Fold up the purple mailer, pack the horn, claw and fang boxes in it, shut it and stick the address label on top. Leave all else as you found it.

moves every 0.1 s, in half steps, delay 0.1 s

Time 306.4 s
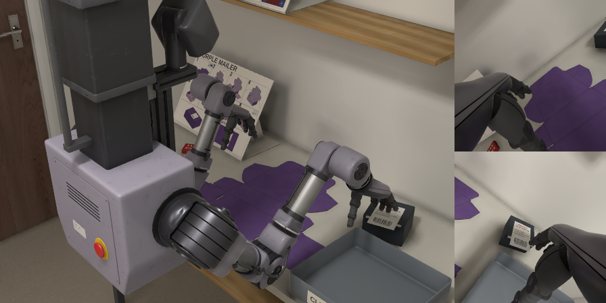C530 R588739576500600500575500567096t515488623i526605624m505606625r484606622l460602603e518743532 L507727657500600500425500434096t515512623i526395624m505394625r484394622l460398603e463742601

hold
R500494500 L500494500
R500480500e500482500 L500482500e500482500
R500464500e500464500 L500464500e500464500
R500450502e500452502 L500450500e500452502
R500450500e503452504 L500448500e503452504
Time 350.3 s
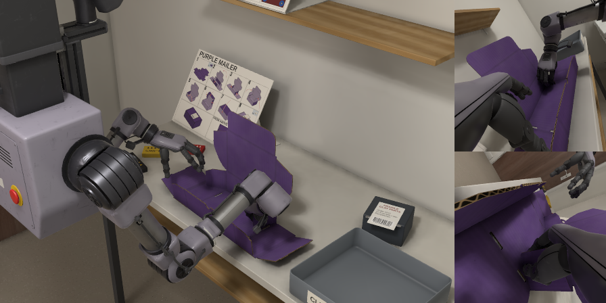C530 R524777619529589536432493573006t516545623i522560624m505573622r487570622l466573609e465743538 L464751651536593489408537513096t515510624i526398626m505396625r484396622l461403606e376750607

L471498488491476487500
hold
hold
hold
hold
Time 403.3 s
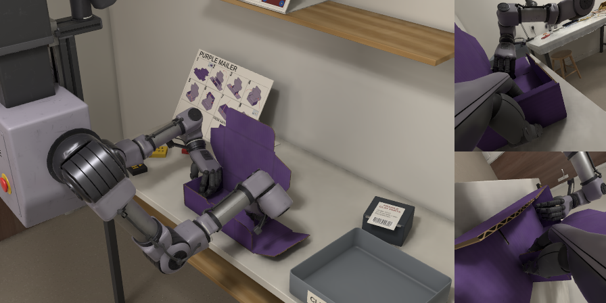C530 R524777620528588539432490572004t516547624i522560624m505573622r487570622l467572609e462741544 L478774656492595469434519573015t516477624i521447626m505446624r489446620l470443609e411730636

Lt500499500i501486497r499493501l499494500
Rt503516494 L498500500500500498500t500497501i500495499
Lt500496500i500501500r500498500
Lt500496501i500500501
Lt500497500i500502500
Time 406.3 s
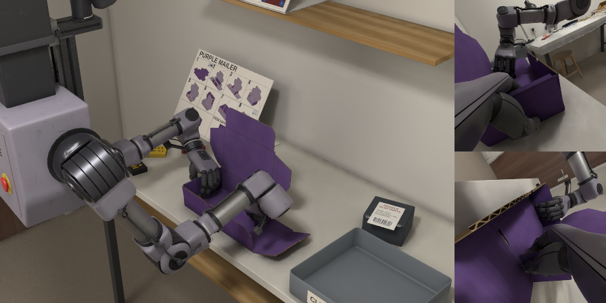C530 R524777620528588539432490572004t515547624i522560624m505573622r487570622l467572609e462741543 L477776657494595468435521573005t517465623i521444624m505445624r489445622l469440609e409731637

L486530493487494509500
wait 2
Lt500487496i500504499m500502499r500502499l500501500
Lt502474488i499511495m500506497r500504499l500502500
Lt504462479i499518491m500510495r500505498l500503499
Ll500503499
L488528492493494514500r500505498
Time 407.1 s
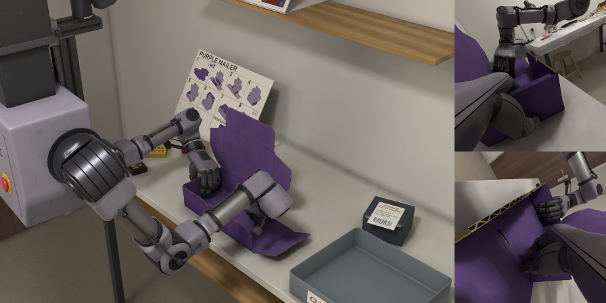C530 R524777620528588539432490572004t515547624i522560624m505573622r487570622l467572609e462741543 L477776657494595468435521573003t517463623i521445623m505445624r489446621l470442609e409731637

L488528492495496517500t504463479
L490528490496498519500
L490528490496500521500
L489528488494500522500
L489528488494500522500
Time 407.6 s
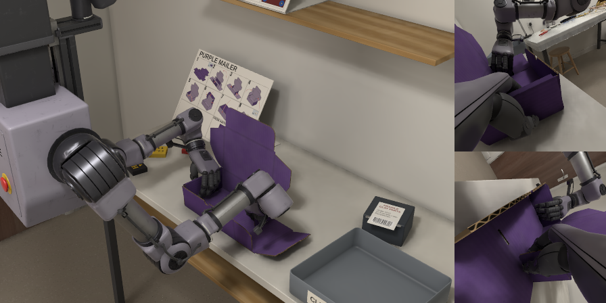C530 R524777620528588539432490572004t515547624i522560624m505573622r487570622l467572609e462741543 L476776658489595472434514574003t516462622i521444624m505444624r488445622l470443609e411730636

L489528488494502522500
hold
hold
L488528490487498517500
L487530488483498518500
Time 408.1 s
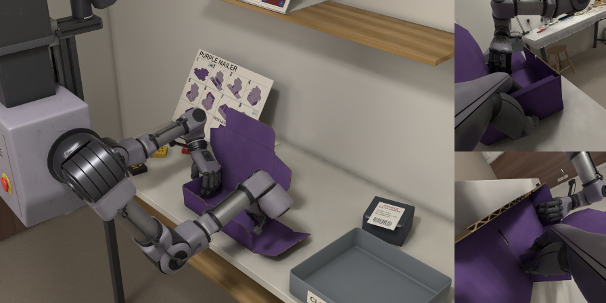C530 R524777620528588539432490572004t515547624i522560624m505573622r487570622l467572609e462741543 L477776657484595474435510575003t516463622i521445623m505445624r489445621l470443609e413729635

L485530489483496518500
L483532489482496520500
L483532489482496522500
L483534487480496522500
hold
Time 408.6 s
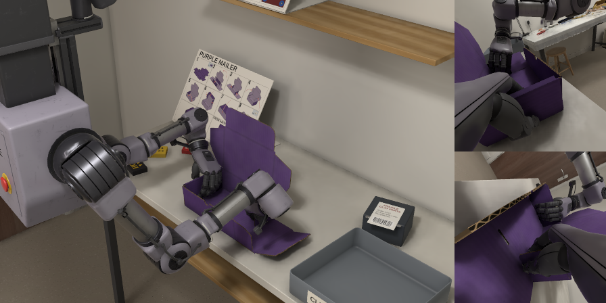C530 R524777620528588539432490572004t515547624i522560624m505573622r487570622l467572609e462741543 L477776657482594472435511576003t516463623i521445623m505445624r489446621l470443608e414727636

R493504493500500500500 L493504495500500500500
L493504493496500501500
L495504495491500506500
L499504496
hold
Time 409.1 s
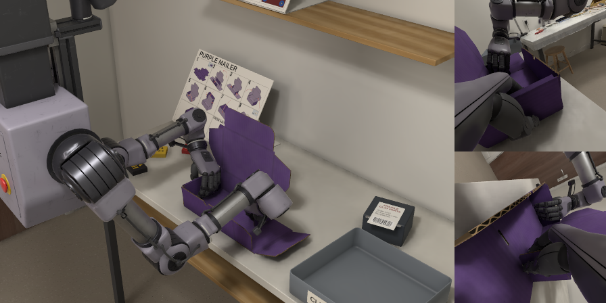C530 R524777620528588539432489572004t515547624i522560624m505573622r487570622l467572609e462741543 L476776657483595473437511577003t516463623i521445623m505445624r489446621l470443608e414728636

Ri499484494 L500500498500500500500
hold
R498506498
hold
hold
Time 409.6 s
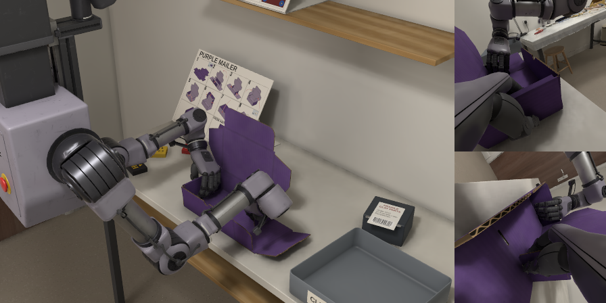C530 R524776620528588539432490573004t515547624i522560625m505573622r487570622l467572609e462741543 L476776657484595474437510577003t516463623i521445623m505445624r489446621l470443608e413728635

hold
L500500500500500500500
hold
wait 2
R498510498 L500502498496498503500t503473487i499513495m500507497r500504498
R498514498 L499504496493496506500t501492497i500504498m500502499r500501500
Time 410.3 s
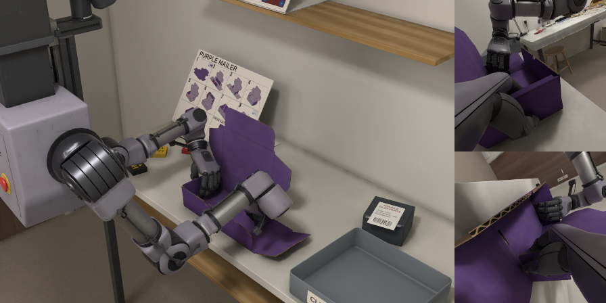C530 R524777620528588539432490572004t515547624i522560625m505573622r487570622l467572609e462741543 L476776657484595474437510577003t516463623i521445624m505445624r489446621l470443608e413728635

R498516498 L497502496495496503500t500501500i500499500m500499500r500499500
R498520498 L495500495496496499500l500499500
R498522498 L493496493498496492500t500499499i500499500m500499500r500498500l500498500
L488492490499494484500i500499500m500499500
L483484487501492477500
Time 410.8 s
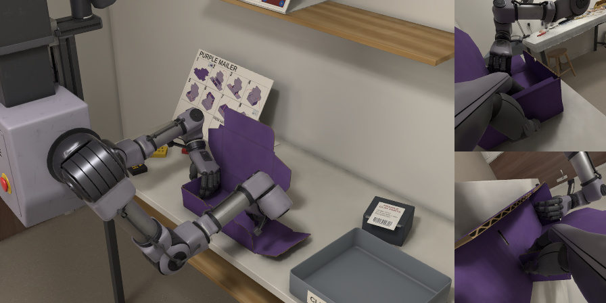C530 R524777620528587540432489572004t515547624i522560624m505573622r487570622l467572609e462741543 L476775655487595471435514575009t515468623i521443624m505444624r488444621l470442608e411730635

L481480486501490473500t500499501i500496502m500499501r500496500l499497501
L483478485500490471500t500495500i500499501m500501500r500501500l500501501
R498522498 L483480485500490471500t501487497i500503499m500503499r500503500l501503500
L485482487501492475500t502485496i500506498m500504498l501504500
L489486488500494482500t502491497i500502499m500502499l500501500
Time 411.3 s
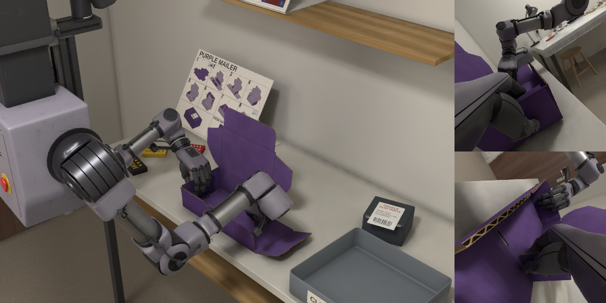C530 R524777620528587540432489572004t515547625i522559624m505573622r487570622l467572609e462741543 L473770652513595473434529570008t514466624i521443624m505444625r488444622l470442609e396741630

L494490493t502494499m500501500r500502499l500501500
L497494496501498496500t502496499i500499501l500502499
Lt502496499i500498501
L498498500t500497499r500501500
Lm500499500l499500500
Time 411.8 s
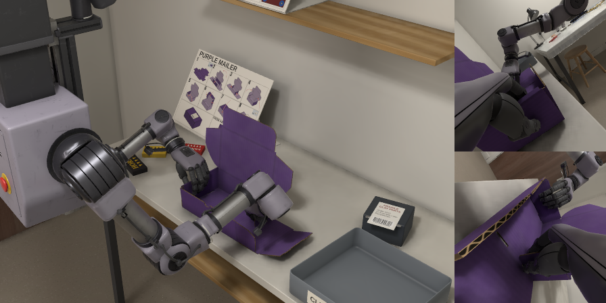C530 R524777620528587540432489572004t515547625i522559624m505573622r487570622l467572609e462741543 L472768651520595474435532568010t515468624i521442625m505445625r489445622l470442609e391743628

Lt500499500i501490501m500500499r499490500l498490500
Li501489501m500501500r499491499l498489500
Lt500499500i502481503r499491499l498489500
Li502481502l498491500
Li502481500m500502499r500499500l499495500
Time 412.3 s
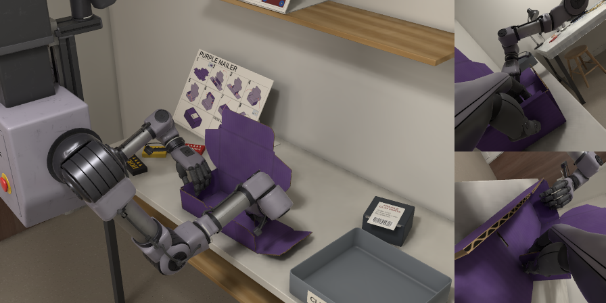C530 R524777620528587540432489572004t515547625i522559624m505573622r487570622l467572609e462741543 L472768651520594474435533568022t515470625i523424628m505443626r488435621l467430609e391743628

Li502481498r500502501l500499500
Li502481497
Li502481495
Li502482494
Lt501497499i502485493
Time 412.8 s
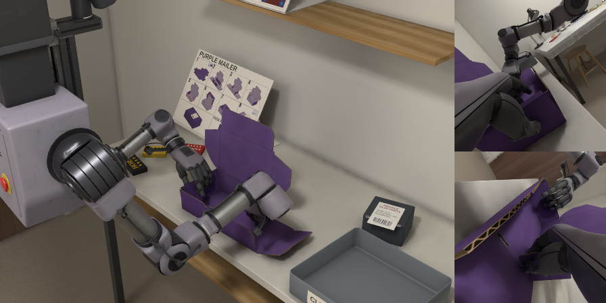C530 R524777620528587540432489572004t515547625i522559624m505573622r487570622l467572609e462741543 L472768651520594474435533568038t514470625i526393623m505442626r488436622l467427609e391743628

Li501486493
hold
hold
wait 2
L498498500
L498496502
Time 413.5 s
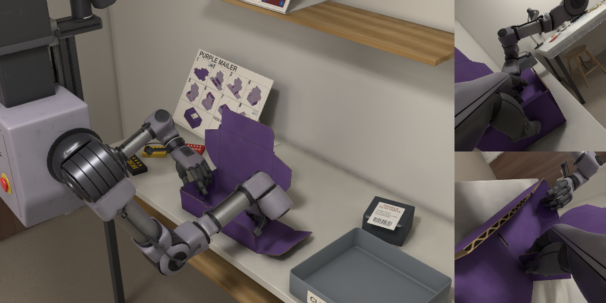C530 R524777620528587540432489572004t515547625i522559624m505573622r487570622l467572609e462741543 L472768651520595474435533568046t515470624i528376615m505442626r488436622l467427609e391743628

hold
hold
hold
L493498495499494494500i500498499
L487498488500492490500
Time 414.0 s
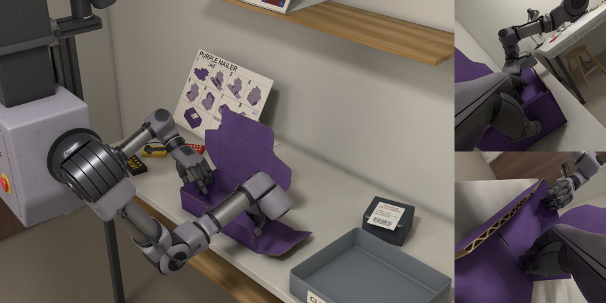C530 R524777620528587540432489572004t515547625i522559624m505573622r487570622l467572609e462741543 L472768651520594474435533568046t515470624i528376615m505442626r488436622l467427609e391743629

L480500482502504487500i500498498
L477500478505522487500i500498498
L478500480510526490500
L482502481513522495500i500497498
L489504484519514502500
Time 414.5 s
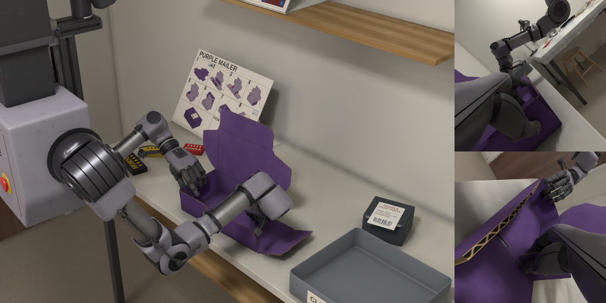C530 R524777620528587540432489572004t515547625i522559624m505573622r487570622l467572609e462741543 L468767647527593476446535576045t515470624i528376615m505442626r488436622l467427609e386745626

L496506489524504509500
L498506490523496514500
L498506490519490514500i500498498
L496508493513484512500i500498498
L497504495507480507500i500498498
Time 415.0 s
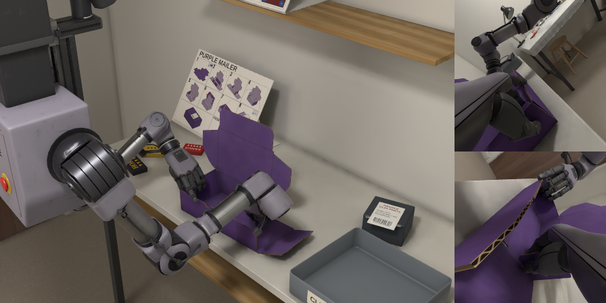C530 R524777620528587540432489572004t515547625i522559624m505573622r487570622l467572609e462741543 L467768645520598494442517580048t515471625i528372612m505443625r488436622l467427609e392746615

L495504497503480504500
L498504498500482502500
L498502500
hold
L500502502
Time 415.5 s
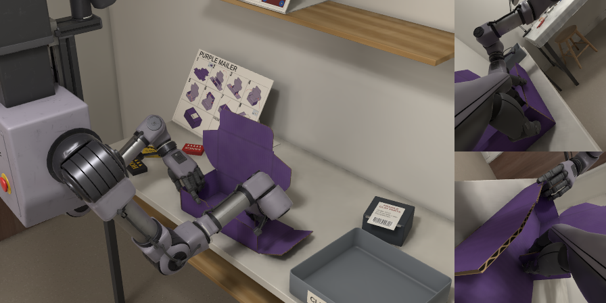C530 R524777620528587540432489572004t515547625i522559624m505573622r487570622l467572609e462741543 L467768644519598496435516574048t515470624i528372612m505443625r488436622l467427609e390747612

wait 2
L498502502500500500500
L497502505500502500500
L497502505500504502500
L497502505500504502500
hold
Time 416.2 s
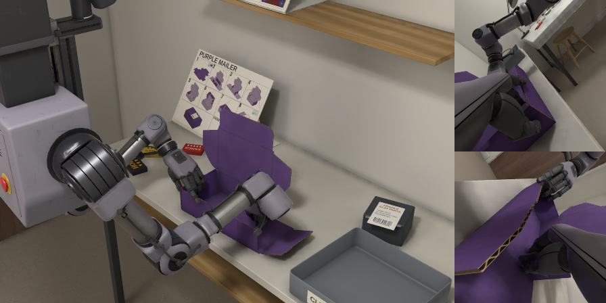C530 R524777620528587540432489572004t515547625i522559624m505573622r487570622l467572609e462741543 L467768645519598496437516576047t515469624i528372612m505442626r488436622l467427609e390747613

hold
hold
L495502503500502500500
L495502505500506500500t500499500
hold
L496500503i500498499
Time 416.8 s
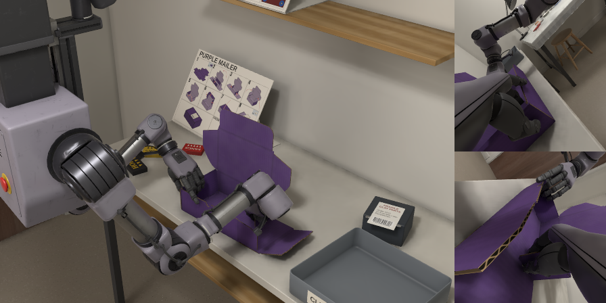C530 R524777620528587540432489572004t515547625i522559624m505573622r487570622l467572609e462741543 L466768645520598495439516578046t515468624i528372612m505442626r488436622l467427609e390747615

hold
hold
Li500498499
R498502500500500500500
Li500498499
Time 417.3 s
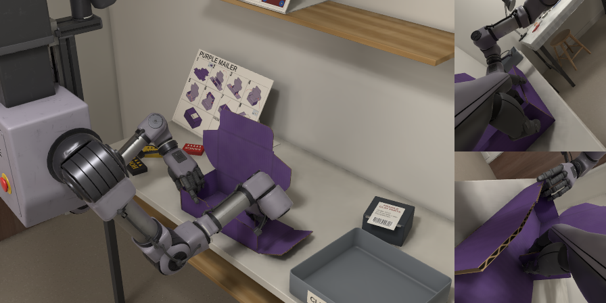C530 R524777620528587540432489572004t515547624i522559624m505573622r487570622l467572609e462741543 L466768645519598495439516578047t515468624i529370611m505441626r488436622l467427609e390747615

hold
R498504500 Lt500498499
Li500498498
hold
R498510500t503511496i499488495 L500502500502502498500
R498518500498500500500 L498504500505504495500t500498500
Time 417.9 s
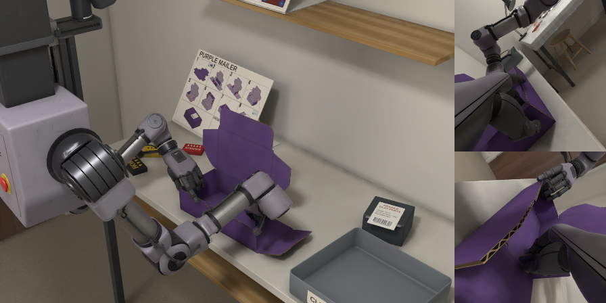C530 R524776620528587540432489572004t515547624i522559624m505573622r487570622l467572609e462741543 L466768646519598495439516578048t515469624i529368608m505442626r488436622l467427609e390747615

R498520498
R498520498496500501500 L498504500
hold
hold
Lt500496500m500503500
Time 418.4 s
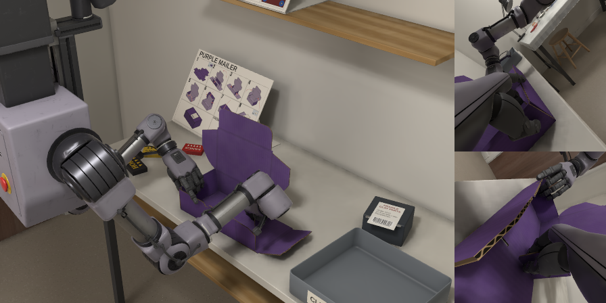C530 R524777620528587540432489573004t515547625i522559624m505573622r487570622l467572609e462741543 L466768646522598497441515579048t516468624i529367608m505443625r488436622l467427609e390747614

Lt501490498m500505498
hold
hold
Lt501493498i500502502m500504498
hold
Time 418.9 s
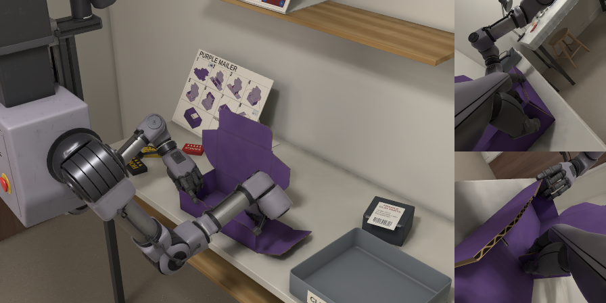C530 R524777620528587540432489573004t515547625i522559624m505573622r487570622l467572609e462741543 L466769646521598497441515579045t516466624i529367608m505444625r488436622l467427609e390747615

hold
hold
hold
L498500500489500496500i500498498
L498500502476500493500
L497502505467500490500
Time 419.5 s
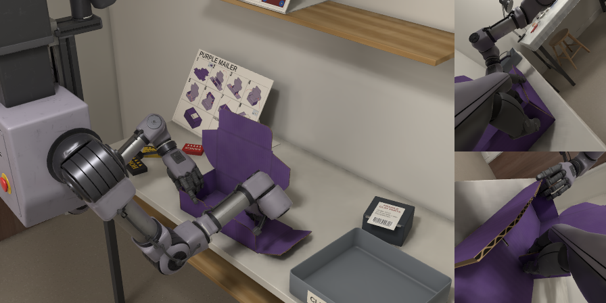C530 R524777620528587540432489572004t515547625i522559624m505573622r487570622l467572609e462741543 L466769646523597492442520579045t516466624i529367608m505445625r488436622l467427609e387747619

L499502504465498491500i500499499
L499502504471492496500i500501500
L501502504476486503500i500501501
L502506502481482508500
L505508503486482511500
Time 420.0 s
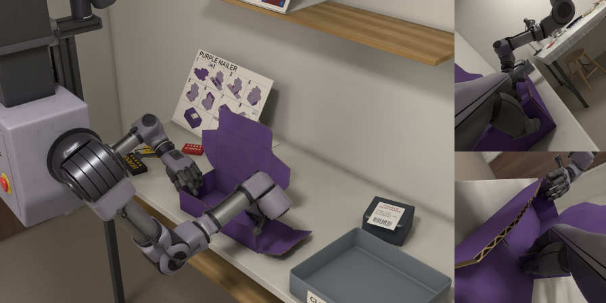C530 R524777620528587540432489573004t515547625i522559624m505573622r487570622l467572609e462741543 L466768647527592470438540567045t516466624i529367607m505444625r488436622l467427609e380746627

L507512503491490518500
L511518502497498523500
L511522502501502526500
L510522500503502526500
L508522498502502520500
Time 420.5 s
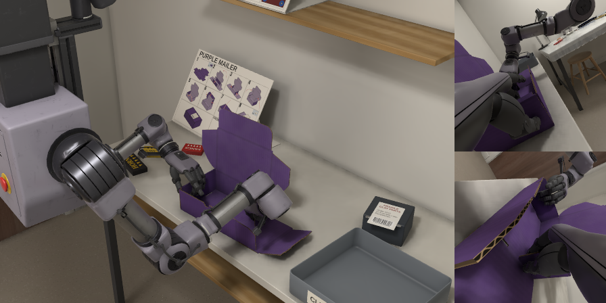C530 R524777620528587540432489573004t515547625i522559624m505573622r487570622l467572609e462741543 L467771648512594467428531562044t517465624i529367608m505444625r488436622l467427609e389744627

L506520499501502514500
hold
L501508496501500504500
hold
hold
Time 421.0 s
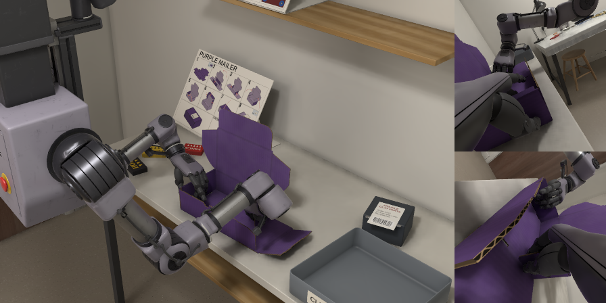C530 R524777620528587540432489573004t515547625i522559624m505573622r487570622l467572609e462741543 L468774648503595468426524563044t518465624i529367608m505444625r488436622l467427609e392743627

Li500503503r500504500l501505500
Ll501504500
Li499506505r500504500
Li499506505r500504500l501503501
Li499507505r500504500
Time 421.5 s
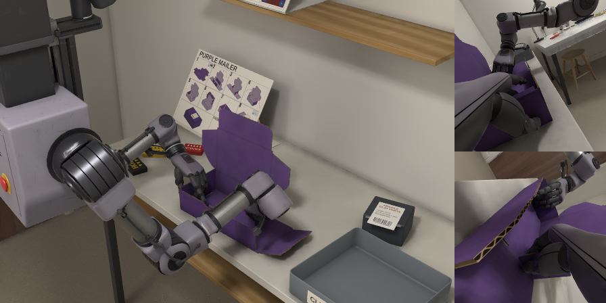C530 R524777620528587540432489573004t515547625i522559624m505573622r487570622l467572609e462741543 L468774648503595468426524563041t518465624i528373613m505445624r488441622l467432610e392743627

Li499507504
Li499507504
Li499507504l500500499
Li499507503
Li499507503l500499500
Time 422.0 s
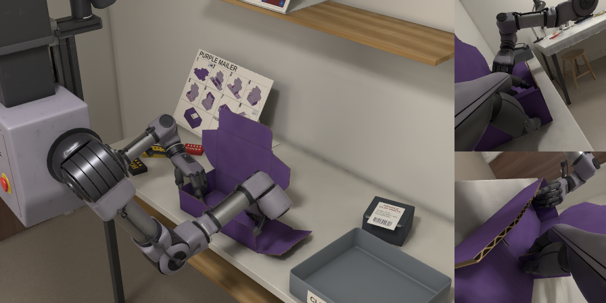C530 R524777620528587540432489573004t515547625i522559624m505573622r487570622l467572609e462741543 L468773648503595468426523563036t518465624i527383619m505445624r488443622l468433610e393743627

Li499507503
hold
L499508496t497504501i499513504m500498501r500503499l500502499
Rt502508498i499493498 L498512498i499514503r501506499
L498516498499500504500t498503500r500501500
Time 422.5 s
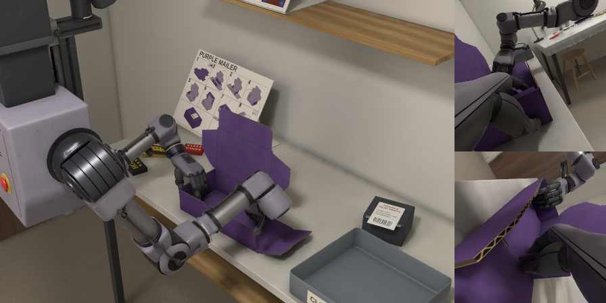C530 R524777620528587540432489573004t515547625i522559624m505573622r487570622l467572609e462741543 L468774648503595468426524563032t516468625i526398625m505444625r488444622l468433609e393743627

R498516498 L494516501499500506500i499506500
R498514498 L494518501497500507500i500505500
R498512498 L492520500t500501500i500505500l500499500
R498508500500500500500 L492522500495500507500i500505500
R498506500 L490522500493498507500i500505500
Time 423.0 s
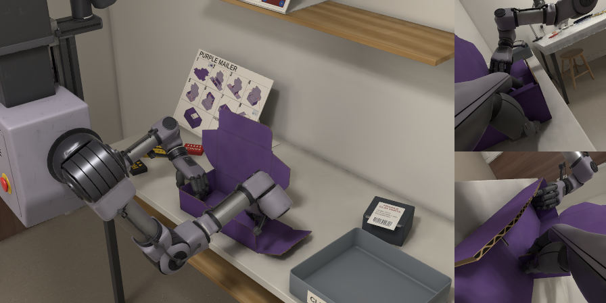C530 R524777620528588539432489572005t515547625i522559624m505573622r487570622l467572609e462741543 L468776648501595468426522564029t515470624i524410625m505443625r488444622l468433609e394743626

R498504500 L490520500491498508500i500505500
Li500505500
Li500505500
Ri499493498 Li500505500
Ri499494498 Li500505500
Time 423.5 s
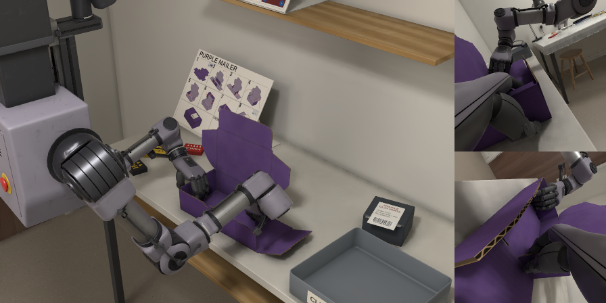C530 R524777620528587540432489572005t515547625i522559624m505573622r487570622l467572609e462741543 L469776648501595467427523564025t515471624i524418625m505443625r488444622l468433609e394743627

R496504501 Li500505500
L490512500495498507500i500505500
L490504502497498505500i500505500
L492496502i500505500
L495490503496498503500i500505500
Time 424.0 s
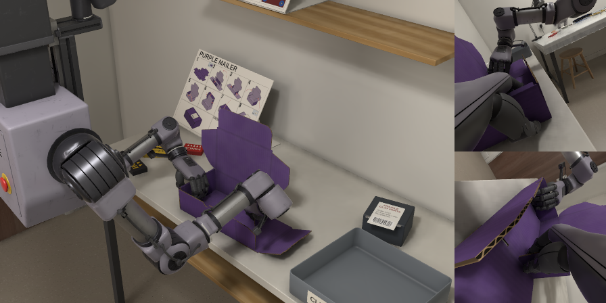C530 R524777621528587540432489572005t515547625i522560624m505573622r487570622l467572609e462741543 L468776648500595468426522564021t515471624i523426625m505443625r488444622l468433609e394743626

L496492503498498500500i500505500
L498496502i500505500
Li500505500
Li500505500
Li500505500
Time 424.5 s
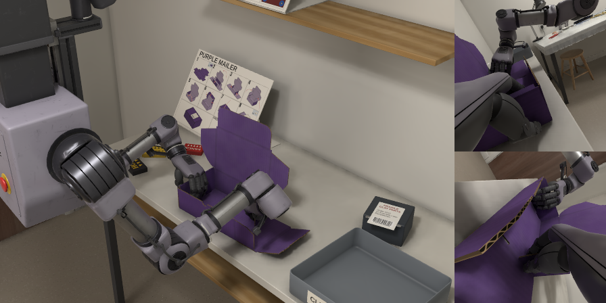C530 R524777621528587540432488572004t515547625i522560624m505573622r487570622l467572609e462741543 L468775648500594467426522563018t515472625i522434625m505443625r488443623l468433609e394743627

Li500505500
Li499505500
Li499505500
Li499506500
Li499506500
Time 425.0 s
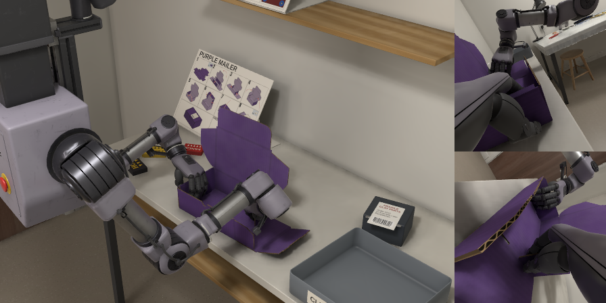C530 R524777621528587540432488572004t515547625i522560624m505573622r487570622l467572609e462741543 L468775648500594467426522563014t515472625i521441626m505443625r488443623l468433609e394743627

Li499506500
Lt500495499i500502499m500501500r500503499
Lt501490498i500503498m500502499
L502502500t501485496i500505497m500504498r500503499
Lt502484495i500506497
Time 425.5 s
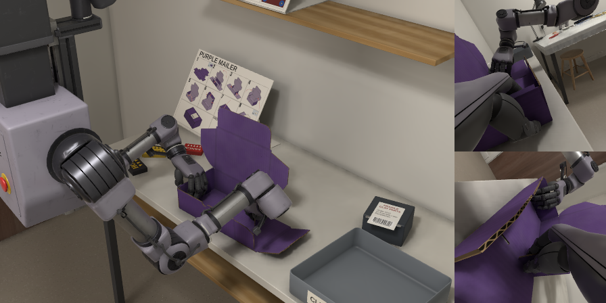C530 R523777621528587540432488572004t515547625i522560624m505573622r487570622l467572609e462741543 L467775649500594467426522563009t515470624i521446625m505444625r489446622l468433609e394743627

Lt501485496m500503499r500502499l500501500
Li500504499
Lm500501500
L502498500498498500500l500501500
R500502498i500495498 L500500498495498505500i500505498
L500504498491500508500
L498508498491500506500
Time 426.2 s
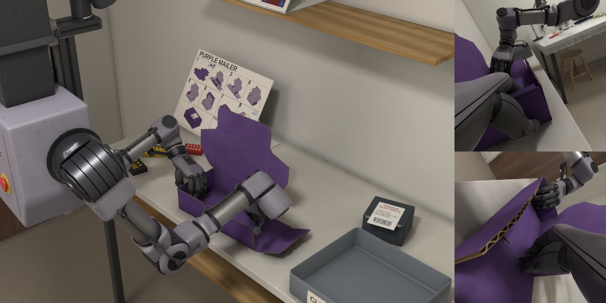C530 R524777621528587540432489573004t515547625i522560624m505573622r487570622l467572609e462741543 L467775648498594466425521563006t514468624i521448625m505447624r489447621l468434609e394742627

R500500498 L495514497491498506500
L495518495491498506500m500502499
R500498500 L495520495491498508500i500504498
L493522495l499500500
L493522493i500505498m500501500
